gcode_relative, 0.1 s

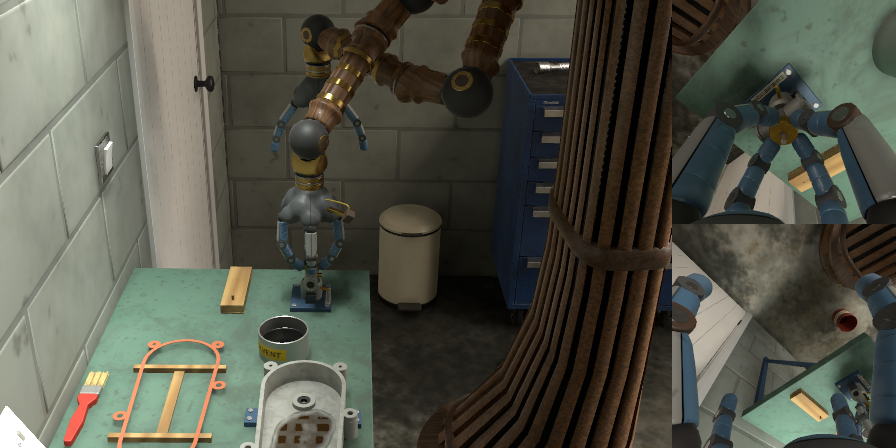R 549 -232 227, 0 0 -100, 0 100 0, 195, tips 0 -110 179, 109 0 179, 0 109 179, -109 0 179. L 575 134 99, 0 1 -100, -2 100 1, 28, tips 0 23 179, 24 3 178, -4 -24 179, -23 4 179. Camera 579 1753 995, -3 -89 -45, -100 4 0

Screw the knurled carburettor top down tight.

T2 G91 G1 X0.0 Y0.0 Z0.0 A0.0 B0.0 C0.0 S26.7
T2 M100 (thumb) 0.0 2.0 1.0
T2 M100 (index) 3.1 -1.4 1.1
T2 M100 (middle) -1.0 -4.2 1.0
T2 M100 (ring) -3.0 1.0 1.0
